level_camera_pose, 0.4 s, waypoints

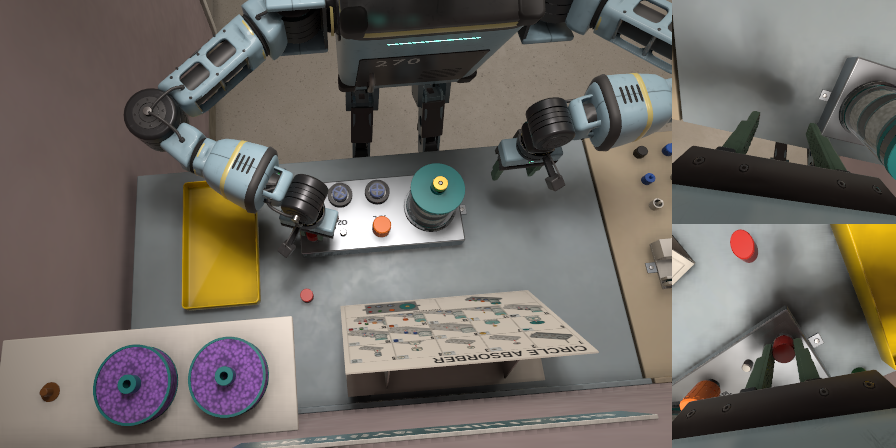R -77 1065 323, 0 100 0, -96 0 27, 27. L 354 1002 436, 0 100 0, -99 0 -12, 65. Base. Camera 1133, -2 95 31, 100 2 0
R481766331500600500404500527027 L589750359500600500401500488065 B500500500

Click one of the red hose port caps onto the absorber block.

R481769331500600499404500527015 L589751359
